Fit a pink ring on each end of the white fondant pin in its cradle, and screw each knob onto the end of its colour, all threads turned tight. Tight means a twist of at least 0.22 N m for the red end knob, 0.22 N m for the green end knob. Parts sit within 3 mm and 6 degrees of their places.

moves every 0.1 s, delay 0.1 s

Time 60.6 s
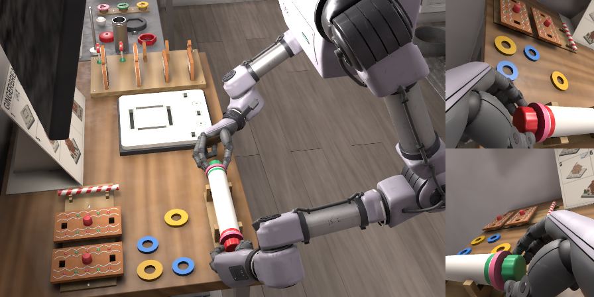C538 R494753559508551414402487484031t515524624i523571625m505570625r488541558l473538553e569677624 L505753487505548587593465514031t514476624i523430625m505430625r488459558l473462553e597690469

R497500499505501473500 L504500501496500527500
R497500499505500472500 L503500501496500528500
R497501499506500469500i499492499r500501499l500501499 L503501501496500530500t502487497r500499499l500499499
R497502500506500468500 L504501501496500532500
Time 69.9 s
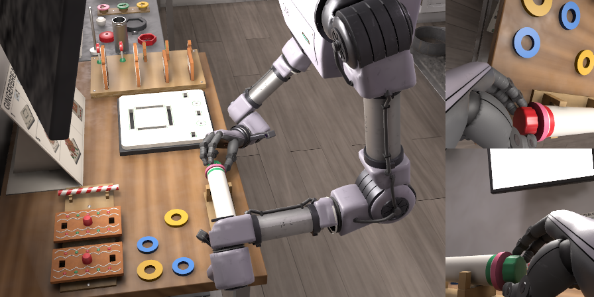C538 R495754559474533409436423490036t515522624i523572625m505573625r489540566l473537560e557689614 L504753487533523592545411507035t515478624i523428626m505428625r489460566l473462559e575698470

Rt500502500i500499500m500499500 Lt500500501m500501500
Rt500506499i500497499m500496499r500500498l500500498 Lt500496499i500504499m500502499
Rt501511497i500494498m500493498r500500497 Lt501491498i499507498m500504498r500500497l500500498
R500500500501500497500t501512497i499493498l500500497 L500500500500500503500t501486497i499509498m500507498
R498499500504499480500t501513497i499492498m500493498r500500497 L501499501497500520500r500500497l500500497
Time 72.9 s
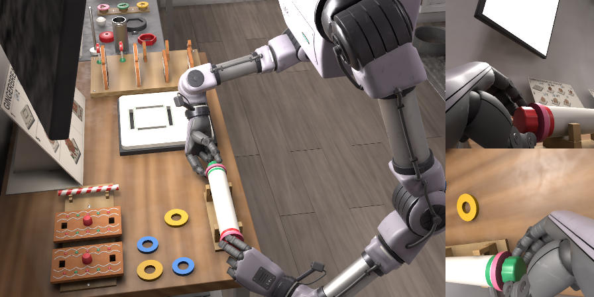C538 R493753559558525422453588493033t515523625i523570625m505571625r488543556l472540551e554691611 L505754488449534579565575510033t515477624i523429626m505429626r488457555l472460551e590693456

R503498500496500524500t500500499i500501500 L500499500504500475500t501500500i500499500m500499500
R503498501495500533500t499498500i500503500m500503500 L498498501505501468500t500503500i500497500m500497500
R504498501494500536500t499497500i500504500m500503500 L498498500505500464500i500496500m500497500
R504498500494501536500 L497498500505499464500m500497500
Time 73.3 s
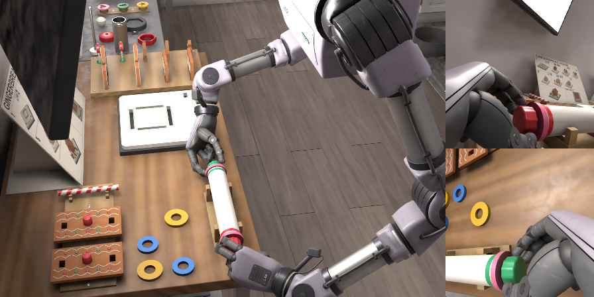C538 R494753559548539421426567488037t516521624i523572625m505573625r488543556l472540551e563686615 L506754488464545582587547512037t516478624i523426626m505426626r488457555l472460551e599688457

R503498500494501535500r500498504l500499503 L496498499505499466500m500499500
R503499501494501533500m500501500r500499505l501498505 L495499499504499468500i500501500r500501502l500501501
R503500501494501530500r500499505l501498506 L496500499503500470500t500501500i500501500r500501505l500501504
R503500501495500528500i500501500r500499505 L497500500503500472500r500503506l501502505
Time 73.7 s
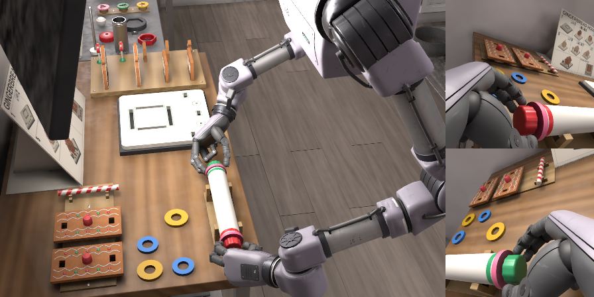C538 R494753559524550417403520484042t515519624i523575625m505575625r488542559l473539554e571679620 L505753488489551586599498514042t515481624i523424626m505424626r488457556l472460551e602687465

R503500501495500528500r500499505l500500503 L497501500504500472500r500502507l500502505
R502501501495500528500r500499504l500500502 L497501500504500471500r500501505l500501504
R500500501495501530500 L497501500504500470500r500500504l500500503
R501500500494501531500 L497502500505500469500
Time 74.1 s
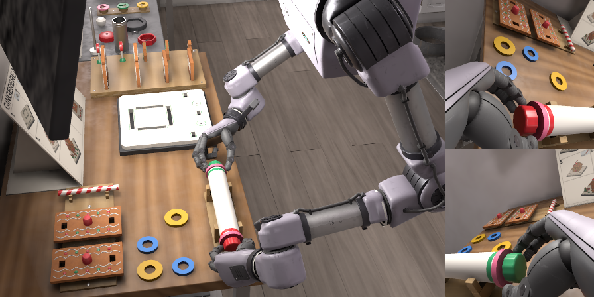C538 R495754559500550413405473484043t515518624i523576625m505576625r489540565l473538559e567679623 L505753488512545589586452513042t515481624i523424626m505424626r489460564l473463558e593692471

R502502501493500537500 L497503500506501463500l500500501
R502503500492499542500 L497503500507501458500l500500501
R500501499494500530500 L497502499505501470500
L499500500502502488500
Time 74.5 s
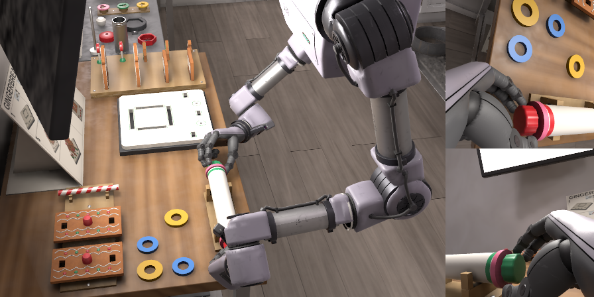C538 R495754559478538410429431488043t515518624i523576625m505576625r489540566l473538559e560686616 L504754488529528592554416509042t515481624i523424626m505424626r489460566l473463559e579697471

R502500500499499502500
hold
L499500500
hold
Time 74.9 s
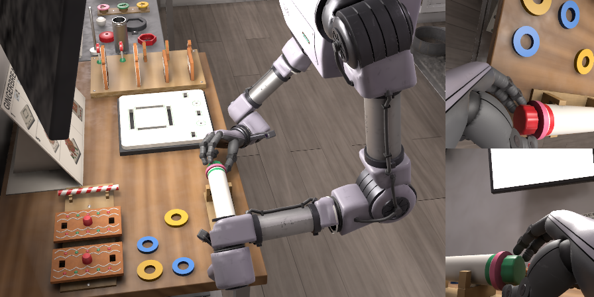C538 R495754559474533409437423490043t515518624i523576625m505576625r489540566l473538559e557689614 L504753488533523592545411506042t515481624i523424626m505424626r489460566l473463560e575698471

R501500500
hold
R501500500
hold
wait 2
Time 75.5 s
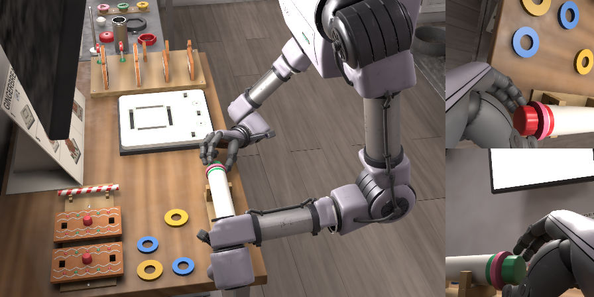C538 R495754559474533409437423490043t515518624i523576625m505576625r489540566l473538559e557689614 L504753488533523592545411506042t515481624i523424626m505424626r489460566l473463560e575698471

Rt500502500i500497500m500497500 Lt500498501i500504500m500504500
Rt500504500i500496500m500495500 Lt500496501i499505500m500506500
Ri500496500m500495500 Lt500496500i499506500m500506500
Rt500503500i500496500m500495500 Lt500495500i500501500m500504500
Rt500503501i500496500m500499500 Lt500496499i500502499m500502499
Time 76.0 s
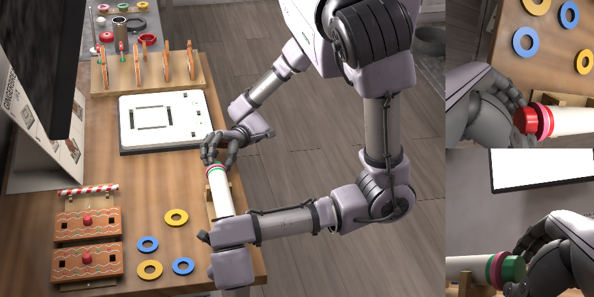C538 R495754559474533409437423490035t515522624i523572625m505571626r489540566l473538559e557689614 L504754488533523592545411506034t515477625i523428626m505429626r489460566l473463560e575698471

Ri500501500 Lt500492498i500505499m500504498r500500498l500500498
Rt500502500i500499500m500497499 Lt500492498i500506499r500500497
Rt501507498i500496499m500494498r500500498l500500498 Ll500500497
Rt501510497i499493498m500492497r500500497 Lt501492499i499507499m500506499r500500497
Rm500493498l500500497 L500500499r500500497l500500498
R500500500502500490500t501512498i499493499m500492498r500500497 L501499500498500510500l500500498
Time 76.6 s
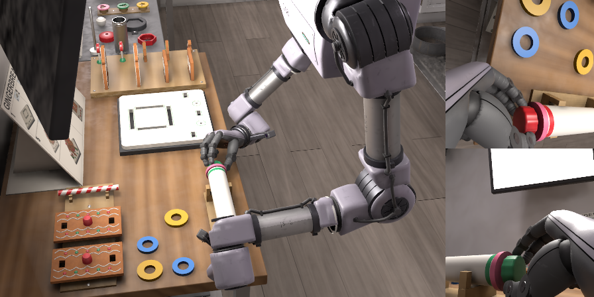C538 R495754559474533409437423490032t515524624i523571625m505570625r489540564l473538558e557689614 L504754488533523592545411506032t515476624i523429625m505430625r489460562l473463557e575698471

R498499500505500469500r500500497l500500498 L502498500495500530500t501491498m500505498r500500497l500500498
R499498500507500458500t501513497l500500498 L504497501494500541500
R499498500506500462500i499492499m500492498r500500497l500500498 L504497500494499538500t500489497r500499497l500499498
R498499499505500469500i499491498m500491497l500501498 L503498500495499532500t500487497i499507498m500505498l500499498
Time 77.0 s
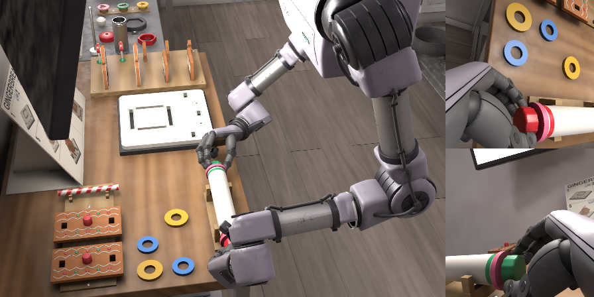C538 R495754559490545411413452486031t515525624i523571625m505570626r489540560l473538555e565682620 L504753488522538590573433510031t516477624i523429626m505431625r489460559l473463554e587695471

R498499499505500471500r500501497l500501498 L504499500496499529500t500486497m500506498l500499498
R498499499506501472500 L504499500496499528500t501487497i499508498r500499499l500499498
R498500499506501473500 L504500500496500528500
R498500500505501473500m500492498r500501499l500501498 L504500500496500528500r500499499l500499499
